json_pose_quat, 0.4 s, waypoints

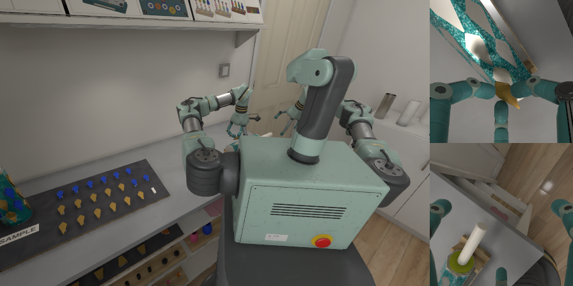R 727 -214 134, 29 24 -93, -72 -59 -37, 138, tips 0 -77 147, 67 39 147, -67 39 147. L 555 82 133, -1 1 -100, -85 -53 0, 20, tips 0 21 132, 14 -9 133, -14 -8 133. Base. Camera -335 196 659, 84 0 -54, 3 -100 5
{"right": {"position": [0.727, -0.214, 0.134], "rotation": [0.172, -0.887, 0.420, -0.082], "gripper": 0.138, "thumb": [0.000, -0.077, 0.147], "index": [0.067, 0.039, 0.147], "middle": [-0.067, 0.039, 0.147]}, "left": {"position": [0.555, 0.082, 0.133], "rotation": [0.001, -0.875, 0.484, 0.004], "gripper": 0.020, "thumb": [0.000, 0.021, 0.132], "index": [0.014, -0.009, 0.133], "middle": [-0.014, -0.008, 0.133]}, "base": [0.000, 0.000, 0.000]}

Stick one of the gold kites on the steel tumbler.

{"right": {"position": [0.726, -0.213, 0.134], "rotation": [0.171, -0.888, 0.420, -0.082], "gripper": 0.137, "thumb": [0.000, -0.077, 0.146], "index": [0.066, 0.039, 0.146], "middle": [-0.066, 0.038, 0.146]}, "left": {"position": [0.560, 0.076, 0.129], "rotation": [-0.001, -0.867, 0.498, 0.002], "gripper": 0.005, "thumb": [0.000, 0.014, 0.128], "index": [0.010, -0.003, 0.130], "middle": [-0.011, -0.004, 0.131]}}
